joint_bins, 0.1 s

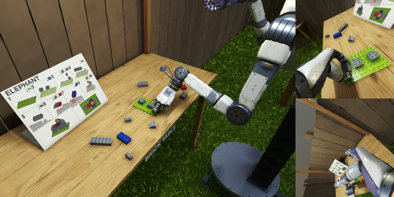R joints 33 33 -10 133 -120 66 -62, 499 -83 482, 16 98 7, 90 -12 -41, 96, tips 15 -12 123, 21 106 124, 4 106 125, -13 107 122, -28 104 102. L joints 1 13 3 104 -26 -93 96, 468 419 27, 29 4 -96, 12 -99 -1, 29, tips 15 -23 125, 23 -67 126, 6 -66 125, -10 -43 56, -22 -42 51. Torso joints 753. Base. Camera -49 1059 735, 53 -58 -62, -73 -68 0

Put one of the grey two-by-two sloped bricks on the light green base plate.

128 128 128 128 128 128 128 255 128 128 128 128 128 128 128 128 128 128 128 128 128 128 128 128 128 128 129 128 127 128 106 128 131 128 128 124 128 128 124 128 128 128 130 128 128 128 128 128 128 128
